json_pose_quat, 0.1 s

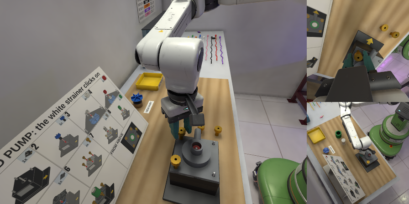R 708 148 140, 0 -1 -100, -83 -56 0, 33. Base. Camera 691 446 494, 23 -74 -63, -97 -21 -10
{"arm": {"position": [0.708, 0.148, 0.140], "rotation": [0.003, 0.883, -0.470, 0.001], "gripper": 0.033}, "base": [0.000, 0.000, 0.000]}

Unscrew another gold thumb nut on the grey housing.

{"arm": {"position": [0.707, 0.147, 0.140], "rotation": [-0.001, 0.740, -0.673, 0.002]}}
